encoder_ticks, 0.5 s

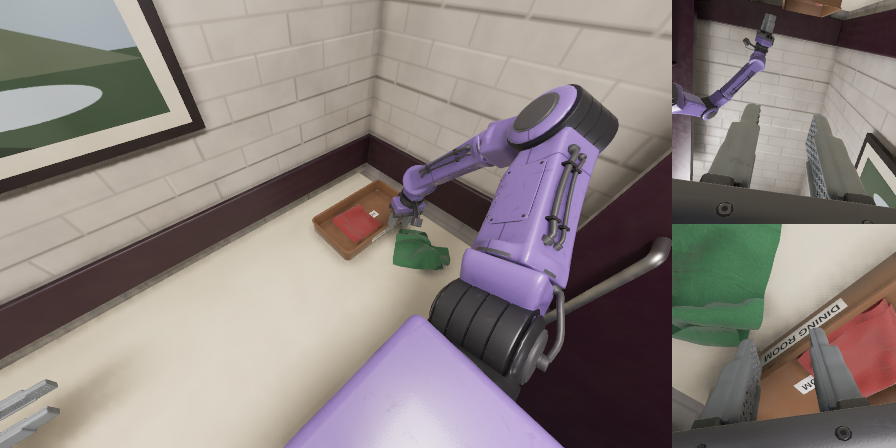R joints 157 55 -30 99 -36 -34 20, 391 -569 124, 14 0 -99, 47 88 7, 40. L joints 111 71 32 86 41 -96 -98, 456 296 252, 1 -100 -9, 100 1 0, 38. Torso joints 816. Base. Head -40 49. Camera 109 -51 749, 50 -43 -75, -65 -76 0
3834,2673,1706,3177,1641,1657,2273,40,3312,2851,2414,3031,2518,961,936,38,816,0,0,2048,1591,2603

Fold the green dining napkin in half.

3766,2601,1672,3246,1708,1726,2432,40,3312,2851,2414,3030,2518,961,936,38,816,0,0,2048,1591,2603
